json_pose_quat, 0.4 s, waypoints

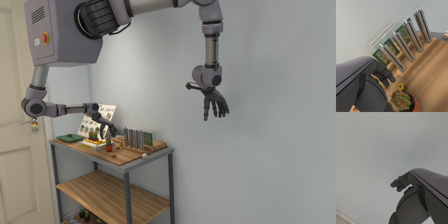R 487 -386 280, 0 0 -100, 100 0 0, 96, tips 15 -12 123, 26 105 124, 5 106 125, -16 106 122, -40 102 103. L 362 308 110, -1 0 -100, -97 25 0, 60, tips 15 -10 124, 24 -84 125, 5 -84 125, -14 -85 122, -36 -85 109. Base. Camera -399 -882 453, 75 65 -14, 65 -76 -4
{"right": {"position": [0.487, -0.386, 0.280], "rotation": [0.000, 0.707, 0.707, 0.000], "gripper": 0.096, "thumb": [0.015, -0.012, 0.123], "index": [0.026, 0.105, 0.124], "middle": [0.005, 0.106, 0.125], "ring": [-0.016, 0.106, 0.122], "little": [-0.040, 0.102, 0.103]}, "left": {"position": [0.362, 0.308, 0.110], "rotation": [0.002, 0.611, -0.792, -0.002], "gripper": 0.060, "thumb": [0.015, -0.010, 0.124], "index": [0.024, -0.084, 0.125], "middle": [0.005, -0.084, 0.125], "ring": [-0.014, -0.085, 0.122], "little": [-0.036, -0.085, 0.109]}, "base": [0.000, 0.000, 0.000]}

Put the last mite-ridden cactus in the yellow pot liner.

{"left": {"position": [0.361, 0.309, 0.055], "rotation": [0.001, 0.611, -0.792, -0.002], "thumb": [0.015, -0.009, 0.124], "little": [-0.036, -0.084, 0.109]}}
